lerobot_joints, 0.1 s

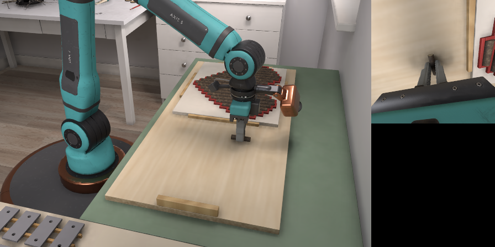R joints 31 4 115 0 61 -11, 566 -308 33, 1 0 -100, 35 94 0, 13. Camera 372 -1155 603, 4 85 -52, 100 -6 -2
{"j1.pos": 31.4, "j2.pos": 3.7, "j3.pos": 114.8, "j4.pos": 0.2, "j5.pos": 61.1, "j6.pos": -10.9, "grip.pos": 12}

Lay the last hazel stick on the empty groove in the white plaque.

{"j1.pos": 31.4, "j2.pos": 3.7, "j3.pos": 114.6, "j4.pos": 0.3, "j5.pos": 61.4, "j6.pos": -10.9, "grip.pos": 0}
